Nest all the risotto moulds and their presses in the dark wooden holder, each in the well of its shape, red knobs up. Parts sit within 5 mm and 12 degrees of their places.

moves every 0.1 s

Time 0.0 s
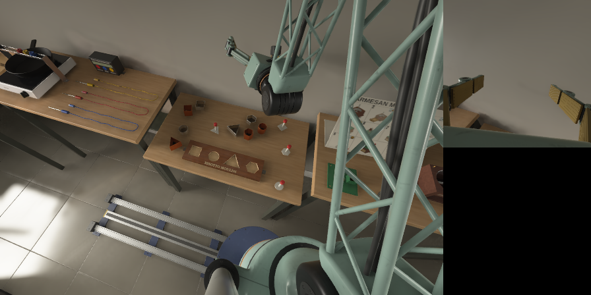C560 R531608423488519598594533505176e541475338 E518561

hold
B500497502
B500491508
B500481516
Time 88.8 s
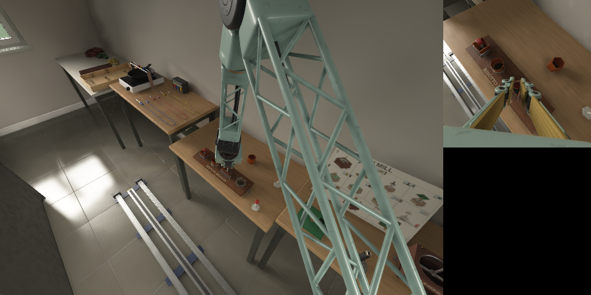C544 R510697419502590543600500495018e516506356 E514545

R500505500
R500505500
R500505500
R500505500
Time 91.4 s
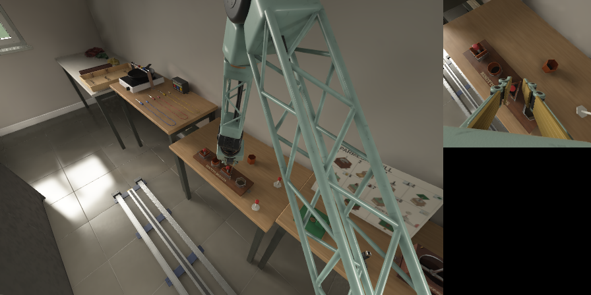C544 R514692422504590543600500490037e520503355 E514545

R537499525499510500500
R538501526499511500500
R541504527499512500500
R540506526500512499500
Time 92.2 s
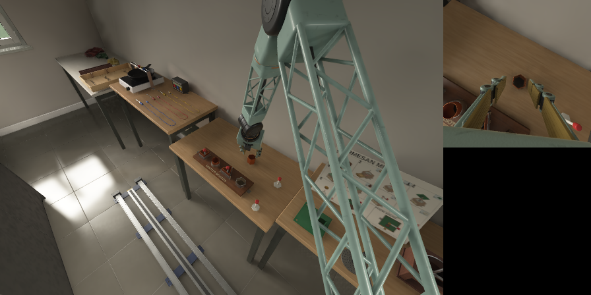C544 R545697442515592537592500461066e538511365 E514545

R508509506
R503505503
R500501501
hold
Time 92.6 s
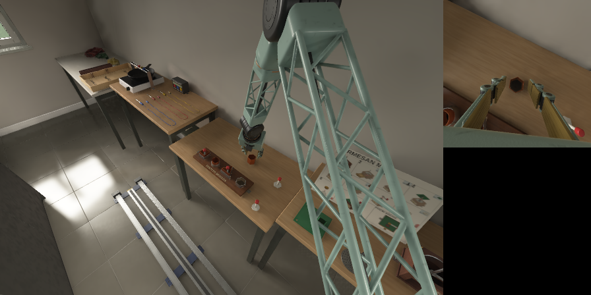C544 R548700444517591537591500459066e539514367 E514545

hold
R500504500
R500510500
R500514501
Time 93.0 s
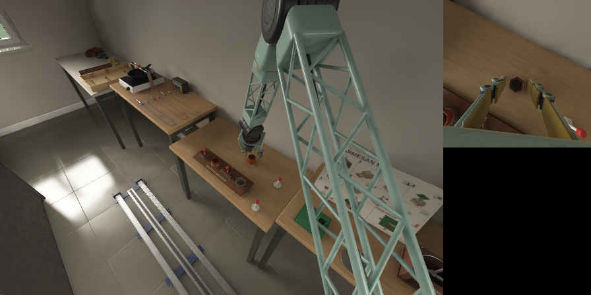C544 R548702444517591537591500459066e539516368 E514545

R500514501
R500510500
R500505500
hold
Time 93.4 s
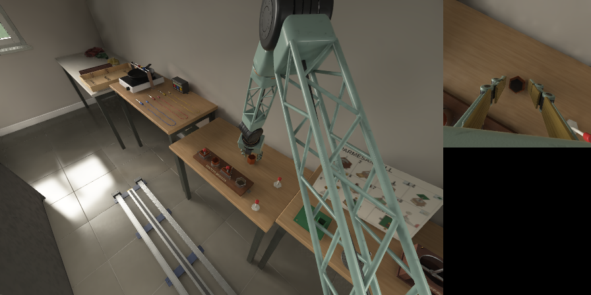C544 R548706444517591537591500459066e538519370 E514545

hold
hold
R500500499500500500471
hold
R500500500
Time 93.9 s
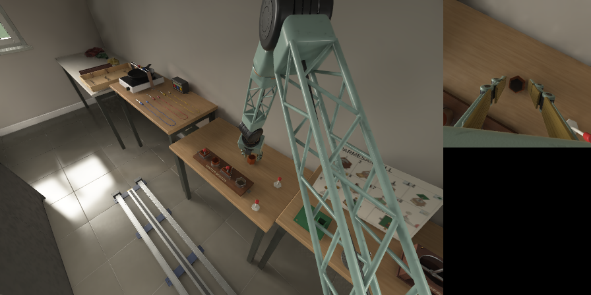C544 R548706444517591537591500459065e538519370 E514545

hold
hold
hold
hold
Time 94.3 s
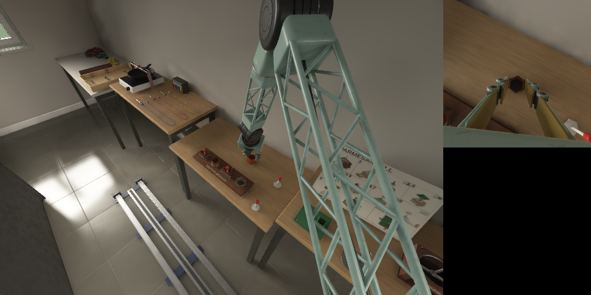C544 R548706444517591537591500459045e538519370 E514545

hold
R499493499
R498485496
R492479482500498500500
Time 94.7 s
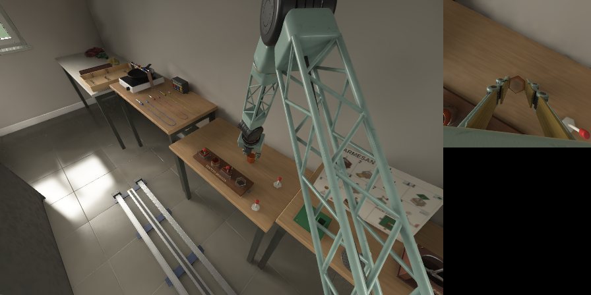C544 R547702442517591538591500460045e538516368 E514545

R486479469500497500500
R481480459500496499500
R480485452498496499500
R479490449498495500500
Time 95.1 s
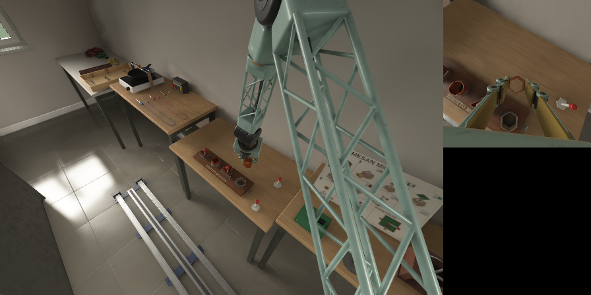C544 R538694424514591540594500466045e533505360 E514545

R479491450498495500500
R480495452498495500500
R481499455498496500500
R485507465498497500500
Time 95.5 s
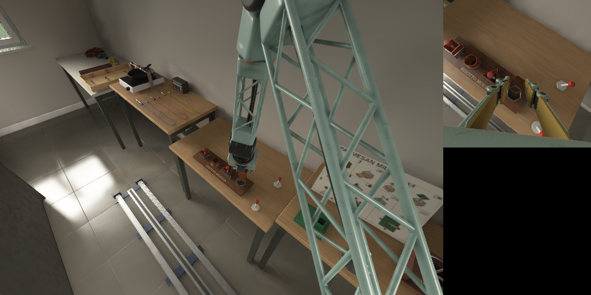C544 R529692404511591541596500473045e525499353 E514545

R491512477498498500500
R496512490
R499508497
hold
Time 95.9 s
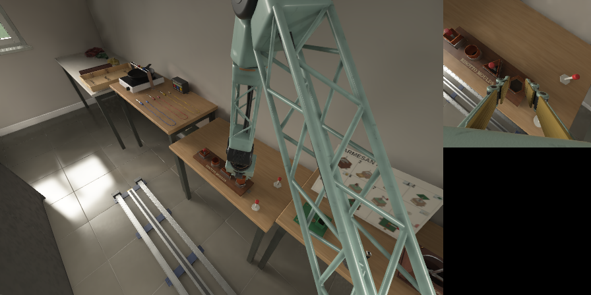C544 R527696400511591539596500474045e521501354 E514545

hold
hold
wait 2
R500501500
R500503500
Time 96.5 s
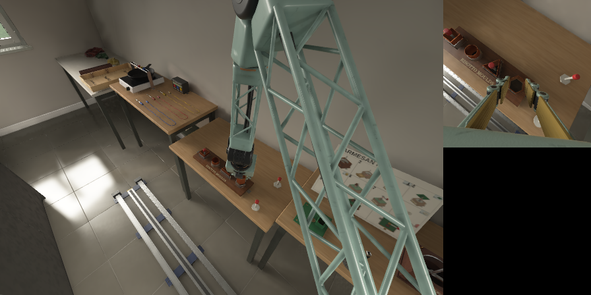C544 R527696400511591539597500474045e521502355 E514545

R500504501
R500505500
R500505500
R500505500
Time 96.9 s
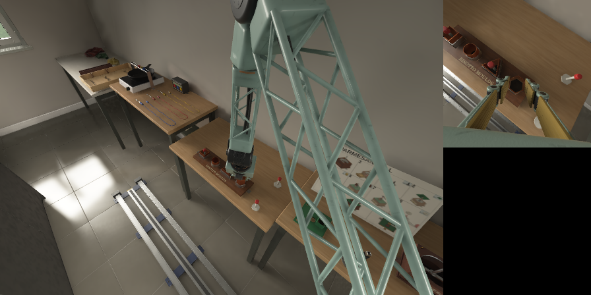C544 R527698400511591539597500474045e521504356 E514545

R501506500
R501506500
R500505500
R499504500
